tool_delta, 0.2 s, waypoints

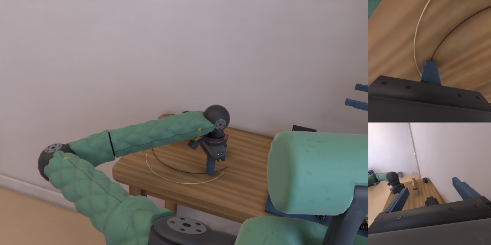R 589 468 1094, -81 7 58, 57 -12 81, 110. L 142 767 1041, 0 100 0, -33 0 94, 0. Camera 780, 3 49 87, 100 -7 0

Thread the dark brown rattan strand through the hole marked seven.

R500500501500500500500 L499503413500500501500
